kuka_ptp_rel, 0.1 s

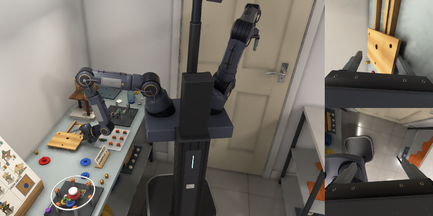R joints 44 -23 18 100 -11 93 -28, 240 -368 509, 0 0 -100, 0 -100 0, 110. L joints 88 61 -12 115 158 82 95, 74 639 50, 28 85 -45, -14 -43 -89, 80. Torso joints 582. Base. Camera -1309 297 1165, 82 -10 -56, -11 -99 2

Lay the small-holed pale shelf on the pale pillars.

L: GRIP(80.2)
